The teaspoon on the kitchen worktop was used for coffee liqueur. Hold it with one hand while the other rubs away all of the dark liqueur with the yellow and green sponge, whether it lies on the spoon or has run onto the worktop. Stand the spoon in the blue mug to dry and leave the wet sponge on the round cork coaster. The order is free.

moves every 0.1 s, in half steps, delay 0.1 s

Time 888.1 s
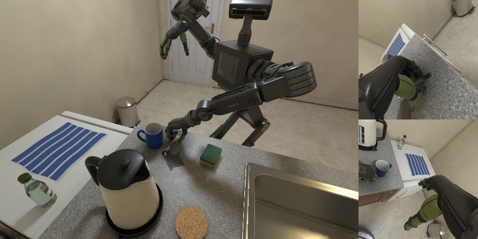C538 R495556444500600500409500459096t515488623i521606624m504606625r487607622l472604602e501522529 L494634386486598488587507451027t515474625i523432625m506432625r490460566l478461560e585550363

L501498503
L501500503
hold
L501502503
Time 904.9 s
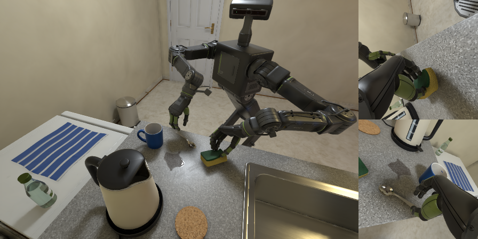C538 R500623394507599492421501438027t515525624i524568625m507568625r490541566l479539560e496573488 L539626360448578465531479407030t515476625i522429626m504432625r487438622l472435610e641589366

R512522493499504502500e511524483 L505494496497526491500
R508514495e510508488 L504496498498516492500
L502496501499506497500
L502498504500502500500
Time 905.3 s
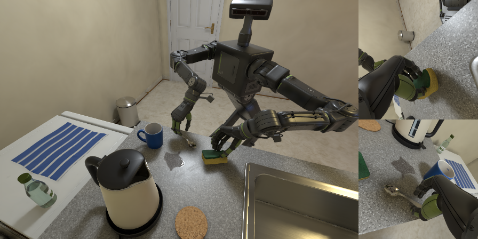C538 R502628392506599492420500440027t515525624i524568625m507568625r490541566l479539560e497576486 L540626359448581472514476404030t515476625i522429626m504432625r487438622l472435610e638584364

hold
hold
hold
L502504501507498512500
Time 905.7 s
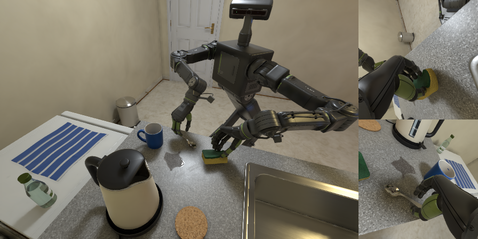C538 R502628392506599492420500440027t515525624i524568625m507568625r490541566l479539560e497576486 L540626360447581473514476404030t515476625i522430626m504432625r487438622l472435610e638584364

L504510501515498521500
L506514502519498526500
L504516501519496529500
L503514502517498525500
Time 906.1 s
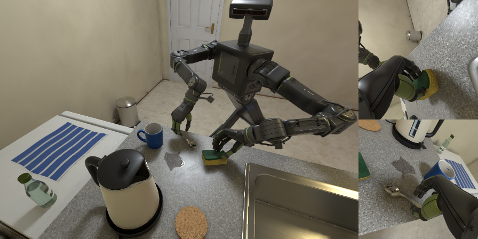C538 R502628392506599492420500440027t515525624i524568625m507568625r490541566l479539560e497576486 L540628359437575479517487402031t514477625i521431626m504432625r487438622l472435610e642592368

L502512504514498519500e512530518
L501508503508500510500
hold
hold
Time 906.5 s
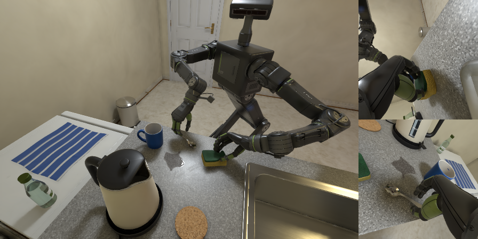C538 R502628392506599492420500440027t515525624i524568625m507568625r490541566l479539560e497576486 L540629359427567485520500402032t513479625i521431626m504432625r487438622l472435610e645599372

hold
L501498503500500500500
hold
hold
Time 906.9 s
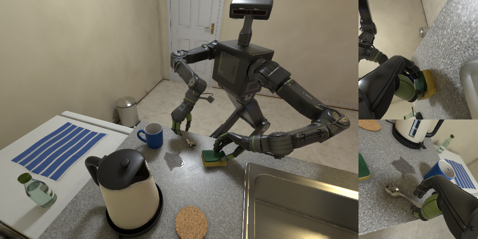C538 R502628392506599492420500440027t515525624i524568625m507568625r490541566l479539560e497576486 L540629359427566485520500402032t513479625i521431626m504432625r487438622l472435610e645599372

hold
hold
Lt502498501i500498501m500495501r500495501l500496501
Lt502511501i500486501m500483501r500485502l499484501
